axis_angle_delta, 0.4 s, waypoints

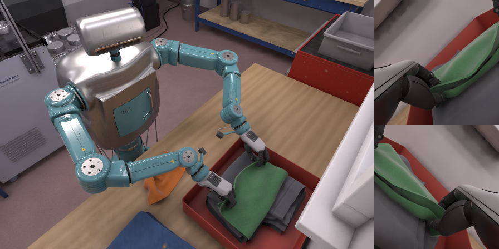R 693 -51 81, 34 4 -94, 93 10 34, 4, tips 17 41 123, 19 60 125, 4 59 124. L 693 165 82, 35 -3 -94, -93 6 -35, 3, tips 18 -41 123, 23 -59 126, 5 -59 124. Base. Camera 821 -411 867, -44 51 -74, 75 66 0

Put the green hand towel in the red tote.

right position: -0.4 0.0 0.2; rotation: -0.09 1.00 0.00 5.2; gripper: 1.1; thumb: -0.1 -0.8 0.1; index: 0.1 0.1 0.0; middle: 0.0 0.3 0.1
left position: -0.4 0.1 0.2; rotation: 0.00 1.00 0.00 5.4; gripper: 0.9; thumb: -0.3 0.8 0.1; index: -0.2 -0.2 0.0; middle: 0.0 -0.3 0.1
base: 0.0 0.0 0.0
